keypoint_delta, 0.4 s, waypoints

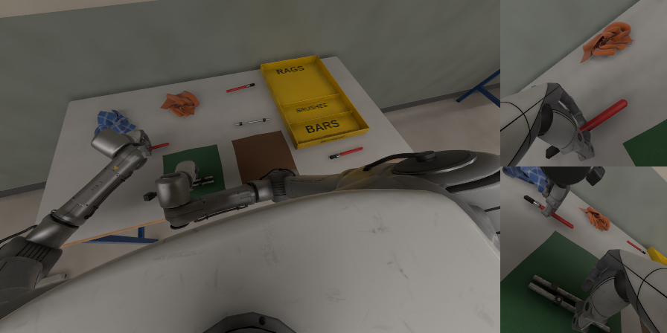R -234 625 242, 0 100 0, -16 0 99, 9, tips 17 33 123, 18 69 124, 7 47 80, -11 43 72. L -450 644 398, 0 100 0, 32 0 -95, 1, tips 18 -39 122, 19 -65 123, 7 -48 68, -11 -46 61. Base. Camera 1462, 0 90 44, 100 0 0

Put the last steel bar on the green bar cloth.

R573461595500500506500499497t500500500i500500500m500500500r500500500 L484464485499500504502500495t500495498i501505498m500500501r500500500 B500500500
